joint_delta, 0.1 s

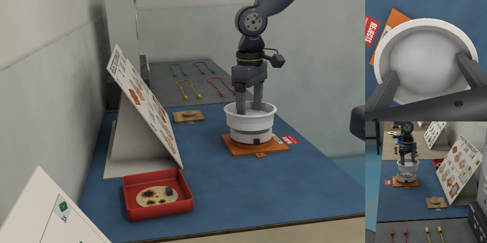R joints 26 34 97 1 49 -146, 432 -182 932, 0 1 -100, 88 48 1, 88. Torso joints 526. Base. Camera 961 537 1225, -40 -85 -34, -90 44 -5

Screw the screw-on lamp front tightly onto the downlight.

R540498520494479333502 B500500500
